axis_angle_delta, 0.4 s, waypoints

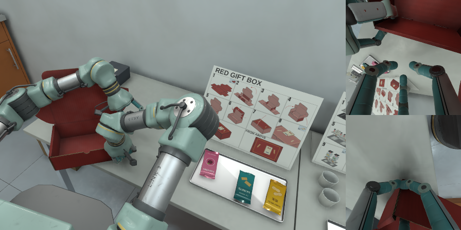R 465 -29 26, 28 10 -96, -48 88 -5, 5, tips 0 -12 142, 2 -4 141, -10 10 143. L 569 -43 109, -2 -50 -86, 29 83 -49, 30, tips 0 23 147, 20 -11 147, -20 -12 147. Base. Camera -18 -334 746, 72 17 -67, 29 -96 6

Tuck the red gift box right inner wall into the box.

right position: 0.0 0.0 -0.1; rotation: 0.36 0.17 0.92 0.2; gripper: 2.2; thumb: 0.0 2.1 -1.3; index: -2.9 -1.2 -2.7; middle: 2.5 -1.9 -2.2
left position: -0.1 1.6 1.4; rotation: 0.12 0.03 0.99 22.2; gripper: 3.0; thumb: 0.0 0.0 0.0; index: 0.0 0.0 0.0; middle: 0.0 0.0 0.0
base: 0.0 0.0 0.0
